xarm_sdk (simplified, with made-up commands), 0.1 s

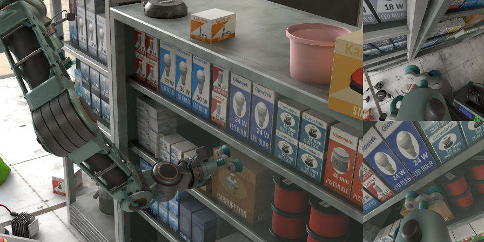R 417 -589 757, 98 -17 -1, -17 -93 -33, 40. L 418 53 814, 29 -45 -84, -70 -70 13, 40. Camera -545 -1381 1427, 64 64 -42, 71 -71 1
right.set_servo_cartesian([417.2, -588.5, 757.0, -91.2, -70.6, -98.8])
right.set_gripper_position(850)
left.set_servo_cartesian([418.1, 52.8, 814.4, 171.3, -31.3, -40.2])
left.set_gripper_position(850)

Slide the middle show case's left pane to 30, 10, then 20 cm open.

right.set_servo_cartesian([396.8, -585.4, 757.8, -100.9, -70.2, -89.7])
left.set_servo_cartesian([417.9, 52.7, 814.5, 171.3, -31.3, -40.3])
